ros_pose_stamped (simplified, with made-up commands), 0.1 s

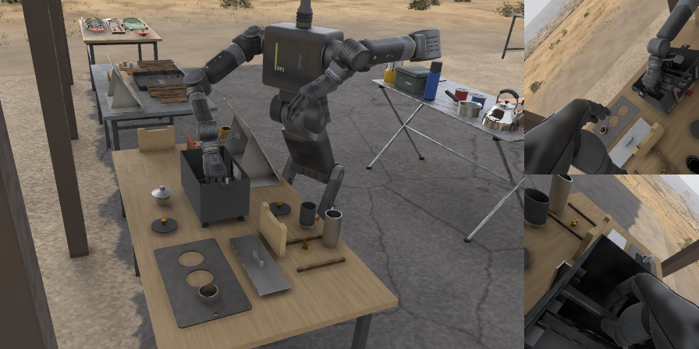R 517 34 109, 0 0 -100, 52 85 0, 8, tips 15 34 124, 24 58 125, 7 58 125, -10 43 56, -22 42 51. L 455 339 444, 0 0 -100, -70 71 0, 96, tips 15 12 123, 21 -106 124, 4 -106 125, -13 -107 122, -28 -104 102. Base. Camera 1535 970 883, -72 -53 -45, -61 79 4
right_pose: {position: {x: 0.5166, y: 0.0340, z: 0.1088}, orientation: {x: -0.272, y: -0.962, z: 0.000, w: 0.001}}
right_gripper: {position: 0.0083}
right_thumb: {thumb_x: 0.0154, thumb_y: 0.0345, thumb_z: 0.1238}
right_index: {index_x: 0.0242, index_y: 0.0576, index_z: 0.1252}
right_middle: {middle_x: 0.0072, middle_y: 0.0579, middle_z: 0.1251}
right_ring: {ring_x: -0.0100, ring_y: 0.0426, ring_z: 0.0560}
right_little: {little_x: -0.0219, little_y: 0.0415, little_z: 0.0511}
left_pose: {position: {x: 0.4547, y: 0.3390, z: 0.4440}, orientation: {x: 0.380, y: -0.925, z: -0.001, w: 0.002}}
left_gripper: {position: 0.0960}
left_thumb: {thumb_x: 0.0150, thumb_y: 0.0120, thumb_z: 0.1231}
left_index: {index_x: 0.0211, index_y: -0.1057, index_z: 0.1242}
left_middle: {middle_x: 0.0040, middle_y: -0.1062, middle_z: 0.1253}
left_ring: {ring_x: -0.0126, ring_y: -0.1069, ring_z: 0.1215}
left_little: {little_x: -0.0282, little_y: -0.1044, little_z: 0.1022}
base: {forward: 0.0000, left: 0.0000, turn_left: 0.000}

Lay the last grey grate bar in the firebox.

right_pose: {position: {x: 0.5165, y: 0.0345, z: 0.0927}, orientation: {x: -0.271, y: -0.962, z: -0.001, w: 0.000}}
right_gripper: {position: 0.0000}
right_thumb: {thumb_x: 0.0179, thumb_y: 0.0581, thumb_z: 0.1141}
right_index: {index_x: 0.0216, index_y: 0.0456, index_z: 0.1204}
right_middle: {middle_x: 0.0054, middle_y: 0.0462, middle_z: 0.1192}
right_ring: {ring_x: -0.0103, ring_y: 0.0420, ring_z: 0.0560}
right_little: {little_x: -0.0214, little_y: 0.0416, little_z: 0.0510}
left_pose: {position: {x: 0.4546, y: 0.3391, z: 0.4440}, orientation: {x: 0.380, y: -0.925, z: -0.001, w: 0.001}}
